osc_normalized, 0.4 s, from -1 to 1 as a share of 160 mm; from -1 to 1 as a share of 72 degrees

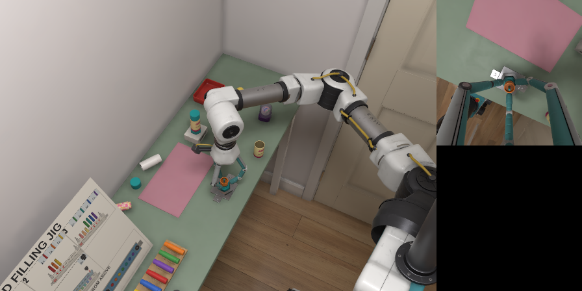R 550 -93 46, 0 0 -100, 11 -99 0, 32, tips 0 -22 199, 20 11 199, -20 11 200. Base. Camera 164 471 1161, 35 -48 -81, -81 -59 0

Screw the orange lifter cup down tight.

[0.001, -0.003, -0.002, 0.000, 0.000, 0.686, 0.63, 0.000, 0.000, 0.000, 0.000, 0.000, 0.000, 0.000, 0.000, 0.000, 0.000, 0.000, 0.000]
